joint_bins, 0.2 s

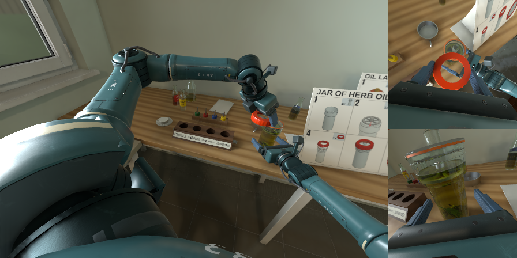R joints 65 -8 -94 38 -133 -10 26, 639 207 51, 57 81 -17, 82 -58 0, 100. L joints 106 55 -101 103 -100 60 35, 568 225 197, 54 -17 -82, -30 -95 0, 82. Torso joints 344. Base. Head 48 38. Camera 87 64 485, 53 58 -62, 74 -67 0

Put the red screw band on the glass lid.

128 128 127 127 128 127 129 139 128 128 128 128 128 128 128 170 128 128 128 128 128 128
